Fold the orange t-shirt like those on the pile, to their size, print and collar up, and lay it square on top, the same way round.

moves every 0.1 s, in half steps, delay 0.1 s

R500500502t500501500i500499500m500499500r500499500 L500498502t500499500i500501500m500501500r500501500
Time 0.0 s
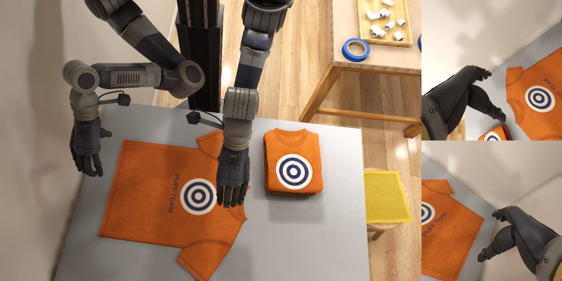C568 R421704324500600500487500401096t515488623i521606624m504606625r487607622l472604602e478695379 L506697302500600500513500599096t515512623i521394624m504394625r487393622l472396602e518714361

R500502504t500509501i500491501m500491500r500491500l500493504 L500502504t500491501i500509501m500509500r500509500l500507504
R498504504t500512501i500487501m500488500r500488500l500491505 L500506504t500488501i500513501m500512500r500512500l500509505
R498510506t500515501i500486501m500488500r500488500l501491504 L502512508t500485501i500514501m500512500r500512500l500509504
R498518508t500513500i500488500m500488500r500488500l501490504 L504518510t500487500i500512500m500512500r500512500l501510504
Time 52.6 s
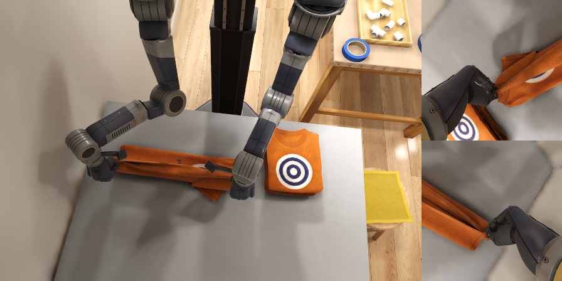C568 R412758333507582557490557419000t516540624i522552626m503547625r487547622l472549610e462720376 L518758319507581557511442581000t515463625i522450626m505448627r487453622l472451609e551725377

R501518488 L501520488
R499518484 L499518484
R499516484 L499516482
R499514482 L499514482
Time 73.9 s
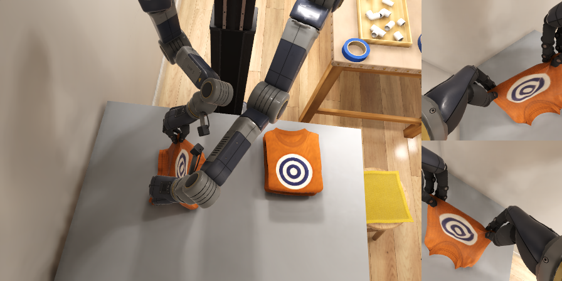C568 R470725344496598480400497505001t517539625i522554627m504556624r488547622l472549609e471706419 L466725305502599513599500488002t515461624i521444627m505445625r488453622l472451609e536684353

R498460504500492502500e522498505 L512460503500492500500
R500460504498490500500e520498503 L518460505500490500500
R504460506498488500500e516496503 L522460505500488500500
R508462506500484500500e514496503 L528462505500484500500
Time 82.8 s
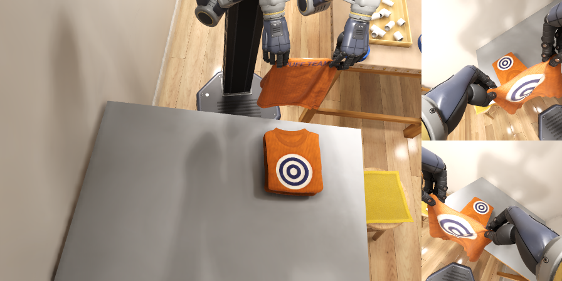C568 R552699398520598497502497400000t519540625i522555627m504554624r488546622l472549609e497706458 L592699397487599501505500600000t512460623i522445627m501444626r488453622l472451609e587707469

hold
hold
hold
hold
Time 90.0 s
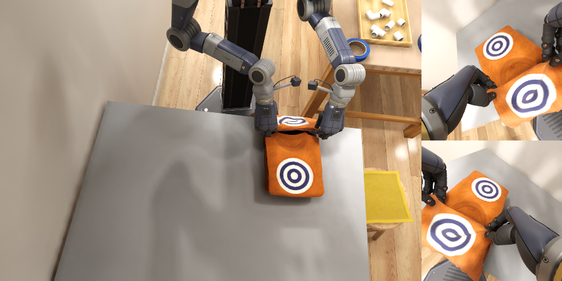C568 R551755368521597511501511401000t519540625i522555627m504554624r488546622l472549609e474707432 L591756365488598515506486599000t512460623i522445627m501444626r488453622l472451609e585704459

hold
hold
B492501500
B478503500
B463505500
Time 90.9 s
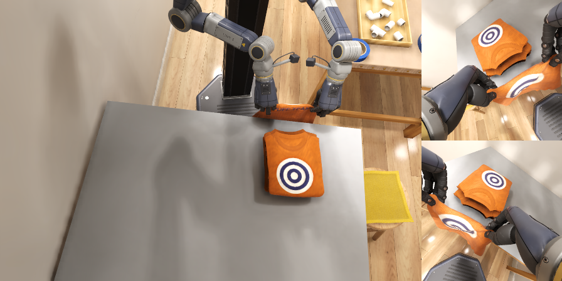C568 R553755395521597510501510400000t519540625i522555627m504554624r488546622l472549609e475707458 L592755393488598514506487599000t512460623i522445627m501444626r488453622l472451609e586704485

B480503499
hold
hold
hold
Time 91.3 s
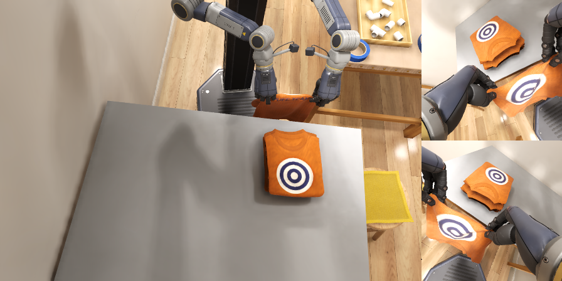C568 R553755398521597511501511401000t519540625i522555627m504554624r488546622l472549609e476707463 L593756396488598515506486599000t512460623i522445627m501444626r488453622l472451609e587704489

hold
hold
hold
hold
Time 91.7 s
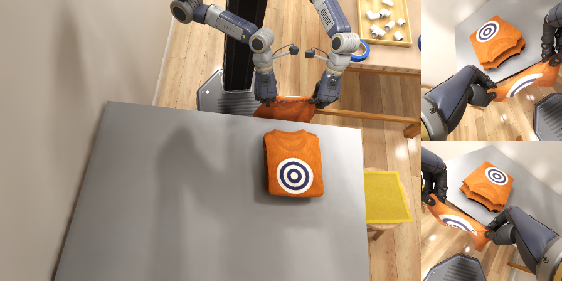C568 R553755399521597510501510401000t519540625i522555627m504554624r488546622l472549609e475707463 L593755396488598515506486599000t512460623i522445627m501444626r488453622l472451609e586704490

hold
hold
hold
hold
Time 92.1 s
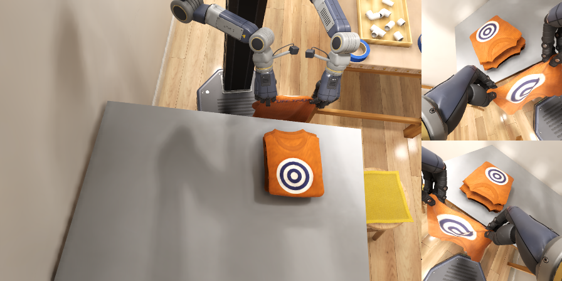C568 R553755398521597511501511401000t519540625i522555627m504554624r488546622l472549609e476707463 L593756396488598515506486599000t512460623i522445627m501444626r488453622l472451609e587704490

hold
hold
hold
hold
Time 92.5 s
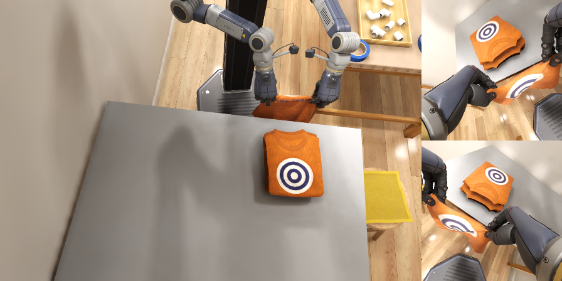C568 R553755398521597511501511401000t519540625i522555627m504554624r488546622l472549609e476707463 L593755396488598515506486599000t512460623i522445627m501444626r488453622l472451609e587704490

hold
hold
hold
hold
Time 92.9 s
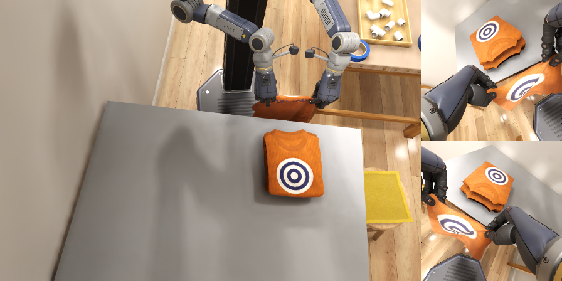C568 R553755398521597511501511401000t519540625i522555627m504554624r488546622l472549609e476707463 L593755396488598515506486599000t512460623i522445627m501444626r488453622l472451609e587704490

hold
R496500502 L498500502
R494500504 L494500502
R490498504 L488498503
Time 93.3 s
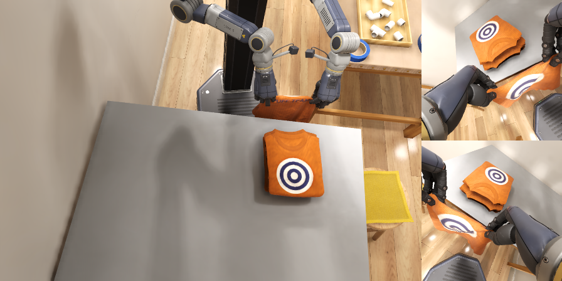C568 R552755398521597511501511401000t519540625i522555627m504554624r488546622l472549609e475706463 L592756396488598515506486599000t512460623i522445627m501444626r488453622l472451609e587704490

R486498505 L486498505
R480500505 L480500505
R476502507 L474502505
R470502507500502500500 L470502507500502500500
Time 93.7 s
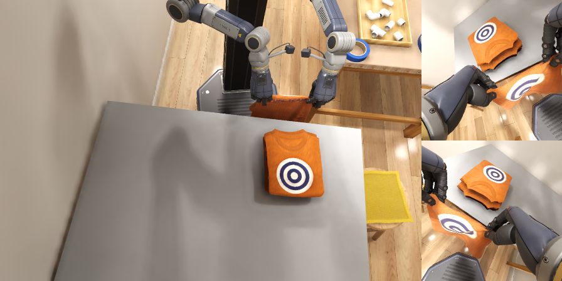C568 R548756399521597511501511401000t519540625i522555627m504554624r488546622l472549609e470706463 L588756397488598515506486599000t512460623i522445627m501444626r488453622l472451609e587703491

R466504508 L466502506
R462504510 L460504508
R456504510500502500500 L456504508500502500500
R450504510 L452504508
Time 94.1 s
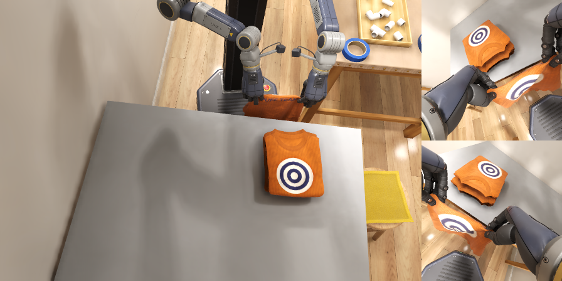C568 R540757401521597510499511401000t519540625i522555627m504554624r488546622l472549609e461703464 L579757398488598515507486599000t512460623i522445627m501444626r488453622l472451609e588703493

R446508510 L446508510
R446510510500502500500e444476502 L444510508500502500500
R446510510 L446510508
R446510510500502500500 L446510506
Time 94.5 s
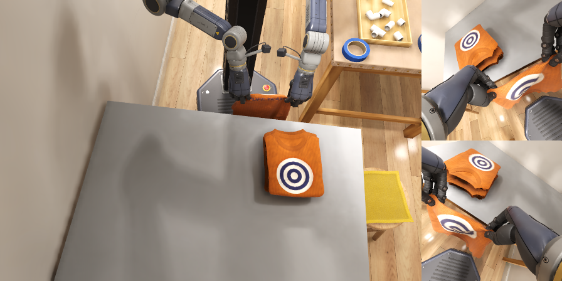C568 R527759403521597510498511401000t519540625i522555627m504554624r488546622l472549609e450698465 L567759399489598515508486599000t512460623i522445627m501444626r488453622l472451609e590703494

R444512510 L446512506500502500500
R446514510500502500500 L446514506
R448514510e460472510 L446514506498502502500
R446514508500502500500e462470508 L446514506
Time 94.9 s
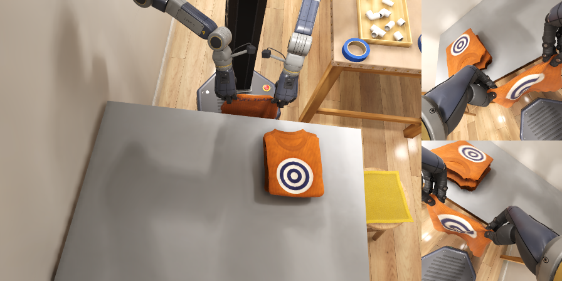C568 R515762405521597510497511401000t519540625i522555627m504554624r488546622l472549609e440692468 L555762400489598515510486599000t512460623i522445627m501444626r488453622l472451609e592703491

R446514506e465470512 L446514506500502500500
R446516508500502500500e469472515 L446514504
R448514508e473474513 L448514504500502500500
R452512506500502500500e477476511 L452512504
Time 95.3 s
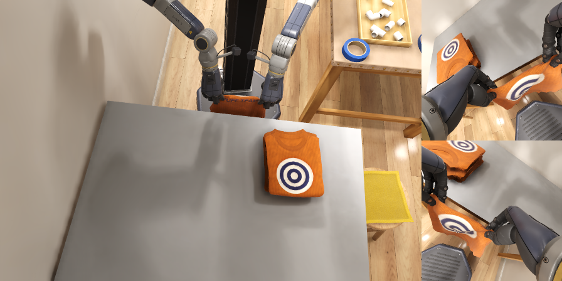C568 R503765406522597509496511401000t519540625i522555627m504554624r488546622l472549609e433686471 L542766401489598515511486598000t512460623i522445627m501444626r488453622l472451609e593705486

R456512504e482478509 L458510504500502500500
R462512504e486482507 L462510502
R466510504500502500500e488484507 L466510502
R472508503 L472508501500502502500
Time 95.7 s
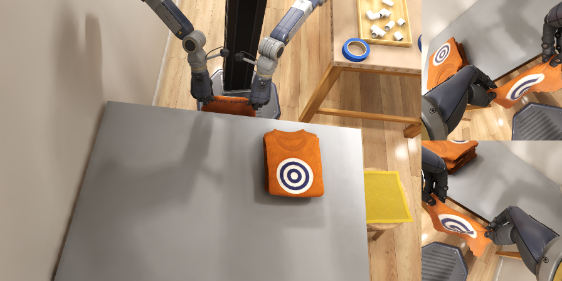C568 R494768406522597509495511401000t519540625i522555627m504554624r488546622l472549609e429681473 L533768401489598515512486598000t512460623i522445627m501444626r488453622l472451609e593706479

R476506503 L476506501
R482504503 L482504503
R486504501 L486502501
R492502502 L492502502
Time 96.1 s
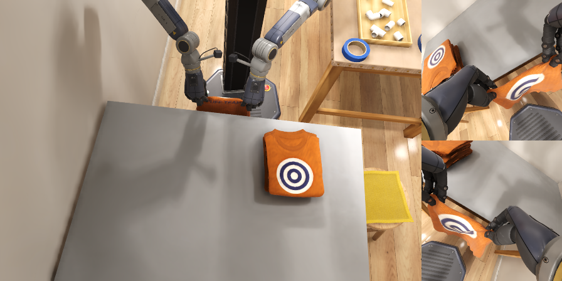C568 R489770406522597509494511401000t519540625i522555627m504554624r488546622l472549609e428679474 L529770401489598515513486598000t512460623i522445627m501444626r488453622l472451609e593707475

R496500502 L496502502
hold
hold
hold
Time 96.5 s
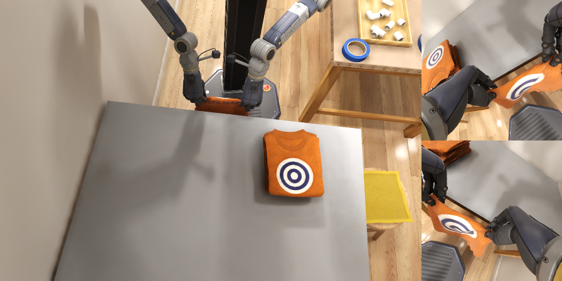C568 R488770406522597509494511401000t519540625i522555627m504554624r488546622l472549609e428679474 L528770401489598515513486598000t512460623i522445627m501444626r488453622l472451609e593707475

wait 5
R502500504
Re515510523
Re530518541
Re534520546
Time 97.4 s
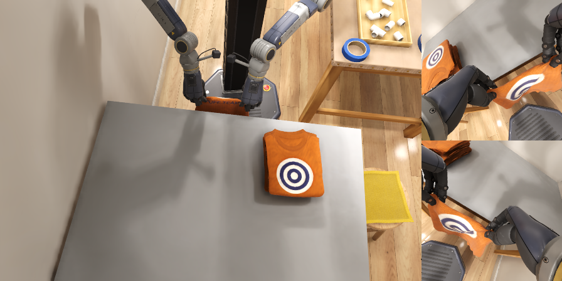C568 R489770407522597509494511401000t519540625i522555627m504554624r488546622l472549609e431681479 L528770401489598515513486598000t512460623i522445627m501444626r488453622l472451609e593707475

R502498502e536520542
Re538518540 L502498502
Re540518536
Re541516534
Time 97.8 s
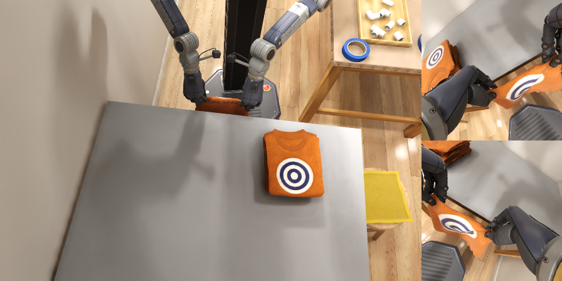C568 R489770407522597509494511401000t519540625i522555627m504554624r488546622l472549609e439685488 L528770401489598515513486598000t512460623i522445627m501444626r488453622l472451609e593707475

Re543516532
Re547516530
Re547516528
Re549514524
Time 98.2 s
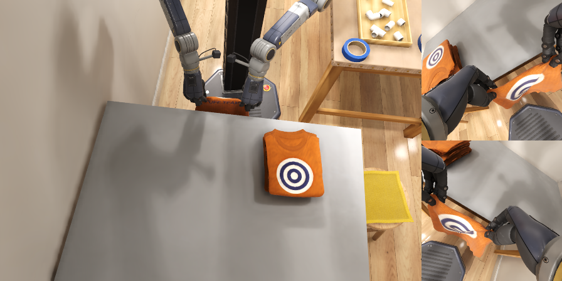C568 R489770407522597509494511401000t519540625i522555627m504554624r488546622l472549609e450689495 L528770401489598515513486598000t512460623i522445627m501444626r488453622l472451609e593707475

Re549512522
Re551512520
Re553512518
Re553512514
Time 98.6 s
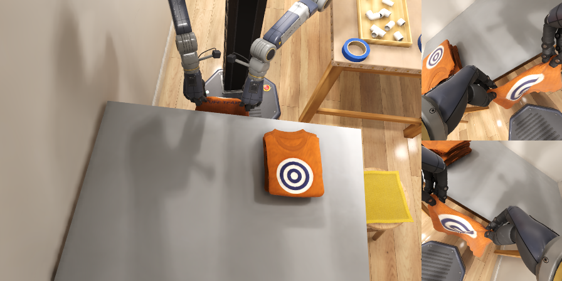C568 R489770407522597509494511401000t519540625i522555627m504554624r488546622l472549609e461691500 L528770401489598515513486598000t512460623i522445627m501444626r488453622l472451609e593707475

R500498500e540508508
R500498498 L502500498
R500500494502502500500 L500500494502500498500
R500502490 L498500490
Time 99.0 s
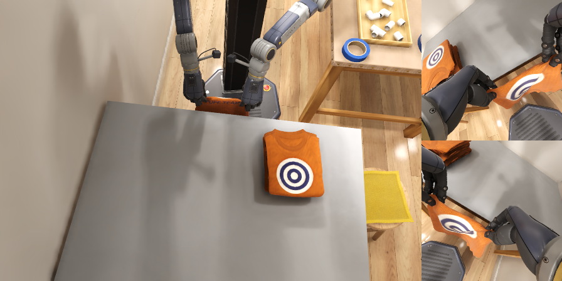C568 R489770406522597509494511401000t519540625i522555627m504554624r488546622l472549609e467693500 L528770401489598516513486598000t512460623i522445627m501444626r488453622l472451609e593707473

R499502484502500500500 L499502486502500500500
R497502480504500500500 L499502480504500500500
R497502474504500500500 L497502474504500500500
R497502470504500500500 L497502468504500500500
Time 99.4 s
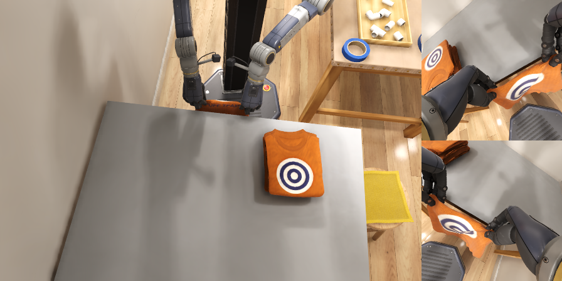C568 R488770402522597512493513401000t519540625i522555627m504554624r488546622l472549609e468696495 L528771397490598518513483598000t512460623i522445627m501444626r488453622l472451609e592707468

R497500468506500498500 L496502466506500500500
R496500464506500500500 L496500466506500498500
R496500462506500500500 L498500464506500498500
R496500464506500500500 L496500464506500500500
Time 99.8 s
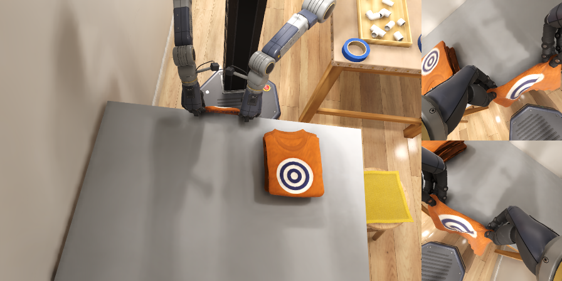C568 R487771394522596516494518402000t519540625i522555627m504554624r488546622l472549609e472701487 L526771389490597522513479597000t512460623i522445627m501444626r488453622l472451609e590706458

R496500464506500500500 L496498462506500500500
R496502464506500500500 L496500464506500498500
R496500464506500498500 L496500464506500498500
R496498464506500498500 L498500464506500500500
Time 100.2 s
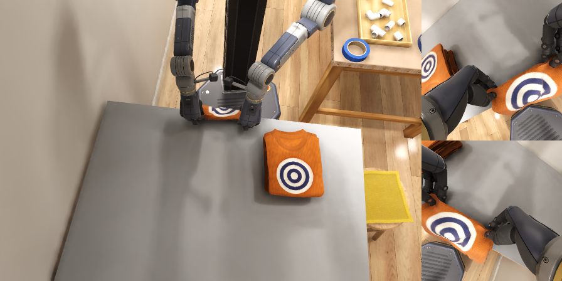C568 R486771386523595521494523403000t519540625i522555627m504554624r488546622l472549609e479705476 L525771381491596527513474596000t512460623i522445627m501444626r488453622l472451609e587704447

R496500464506500500500 L498500464506500500500
R496500464504500500500 L496500464504500500500
R496500464504500500500 L496500464504500500500
R496498464506500500500 L496500464504500498500
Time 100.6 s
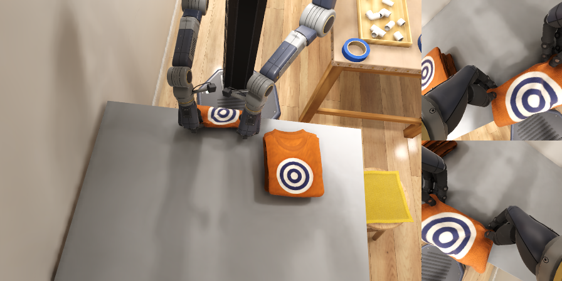C568 R485771378524594525494527404000t519540625i522555627m504554624r488546622l472549609e486707465 L524772373491594532513470594000t512460623i522445627m501444626r488453622l472451609e584701438

R496498464 L496498462504500498500
R496500464504500500500 L496498464504500500500
R496500464504500500500 L498500466504500500500
R496498466504500500500 L498500466504500500500
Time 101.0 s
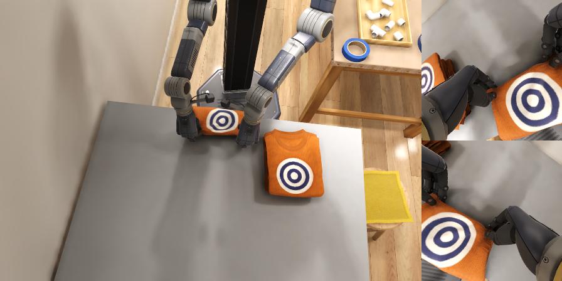C568 R484771369524593529494531405000t519540625i522555627m504554623r488546622l472549609e491706453 L523772364492593535513466593000t512460623i522445627m501444626r488453622l472451609e579695429

R495498470504500500500 L497498468
R497500474 L497498474502500500500
R499500478502500500500 L497500480
R499498484 L499500484502500498500
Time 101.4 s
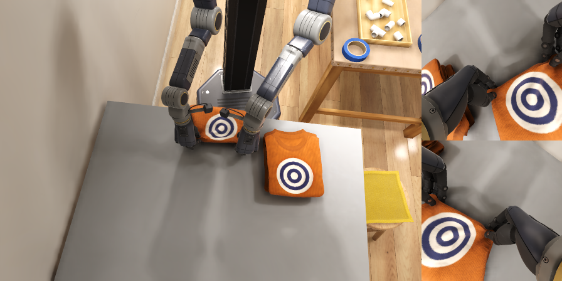C568 R483772362525592531494533406000t519540625i522555627m504554623r488546622l472549609e494705443 L522772357492592538513464592000t512460623i522445627m501444626r488453622l472451609e575689422

R501498488 L499498488
R500498494 L500498494
R500498498 L502498500
hold
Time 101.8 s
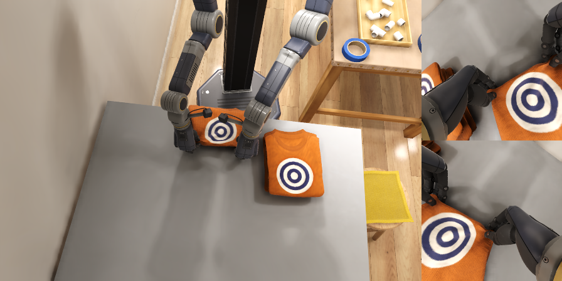C568 R482772360525592532494534406000t519540625i522555627m504554623r488546622l472549609e494704441 L522772355493592539512463592000t512460623i522445627m501444626r488453622l472451609e572687419

hold
hold
hold
hold
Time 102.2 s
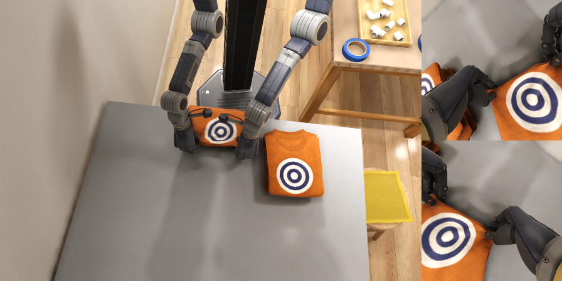C568 R482772360524592532494534406000t519540625i522555627m504554623r488546622l472549609e494704441 L522772355493592538512463592000t512460623i522445627m501444626r488453622l472451609e572687420

hold
hold
hold
R502498502502500500500
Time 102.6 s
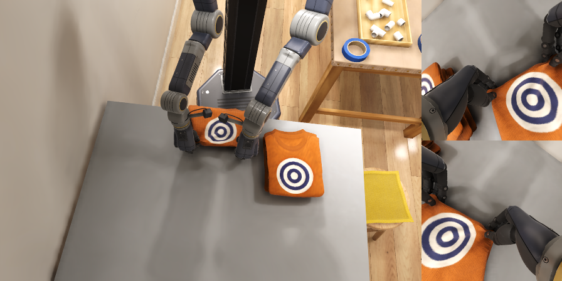C568 R482772360525592532494534406000t519540625i522555627m504554623r488546622l472549609e494704441 L522772355493592538512463592000t512460623i522445627m501444626r488453622l472451609e572687420

hold
hold
hold
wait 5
B501500500
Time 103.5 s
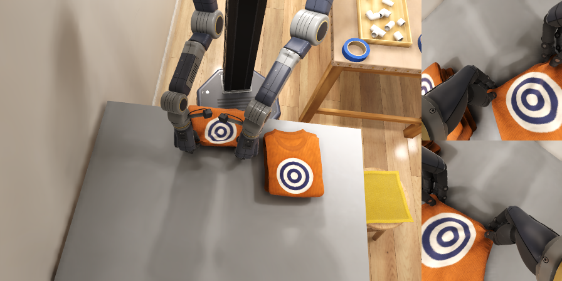C568 R483771360525591532494535406000t519540625i522555627m504554623r488546622l472549609e494704441 L522772355493592538512463592000t512460623i522445627m501444626r488453622l472451609e572687420

B506497500
B515492500
B525487500
R496504494 L496502494502500500500 B534483500
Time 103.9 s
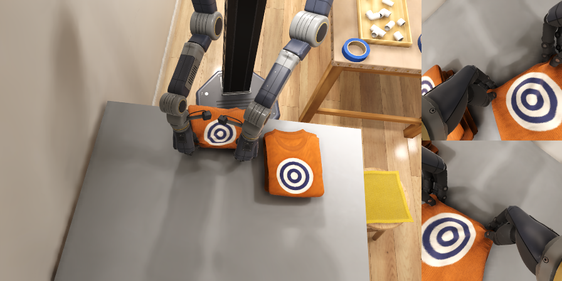C568 R480771354524592532494534406000t519540625i522555627m504554623r488546622l472549609e491704434 L520771349492592538513463592000t512460623i522445627m501445626r488453622l472451609e569687413

B541479500
B546476499
B549475499
B550475500
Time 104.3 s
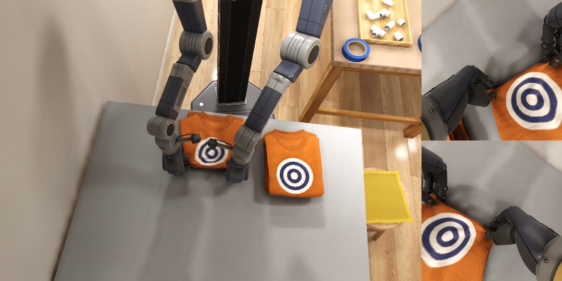C568 R471772333525591532494535406000t519540625i522555627m504554623r488546622l472549609e483704413 L510772327492592539513462592000t512460623i522445627m501445626r488453622l472451609e560686392

B549475500
B547477500
B542479500
B535482500
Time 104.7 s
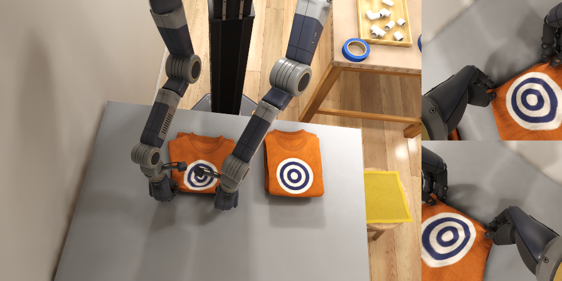C568 R462772311525591533494535406000t519540625i522555627m504554623r488546622l472549609e474704392 L501772305493592539513462592000t512460623i522445627m501445626r488453622l472451609e552687370

B526486500
B517491500
B508496500
hold
